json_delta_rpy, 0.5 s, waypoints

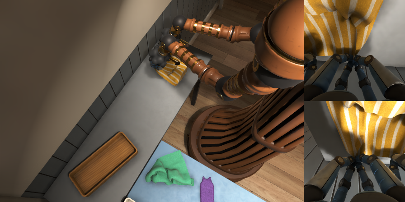R 648 -169 63, 34 2 -94, 62 74 24, 0, tips 0 -10 180, 15 2 179, 3 10 182, -9 1 183. L 638 -25 59, 34 4 -94, -74 63 -24, 0, tips 0 9 180, 15 -2 179, 1 -10 180, -10 -1 184. Base. Camera 164 658 1347, 26 -32 -91, -86 -50 -6

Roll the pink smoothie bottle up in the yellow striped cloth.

{"right": {"position": {"x": -35.0, "y": -0.5, "z": 53.3}, "rotation": {"roll": 0.1, "pitch": -2.7, "yaw": -0.7}, "thumb": {"thumb_x": 0.0, "thumb_y": 9.6, "thumb_z": -4.5}, "index": {"index_x": -11.3, "index_y": -2.1, "index_z": -5.4}, "middle": {"middle_x": -3.2, "middle_y": -15.3, "middle_z": -8.4}, "ring": {"ring_x": 16.9, "ring_y": -0.9, "ring_z": -8.5}}, "left": {"position": {"x": -31.1, "y": -1.1, "z": 48.7}, "rotation": {"roll": 0.1, "pitch": -2.7, "yaw": -0.9}, "thumb": {"thumb_x": 0.0, "thumb_y": -9.5, "thumb_z": -5.5}, "index": {"index_x": -12.0, "index_y": 2.0, "index_z": -6.5}, "middle": {"middle_x": -1.0, "middle_y": 14.5, "middle_z": -8.5}, "ring": {"ring_x": 19.9, "ring_y": 1.0, "ring_z": -10.0}}, "base": {"forward": 0.1, "left": 0.0, "turn_left": 0.0}}
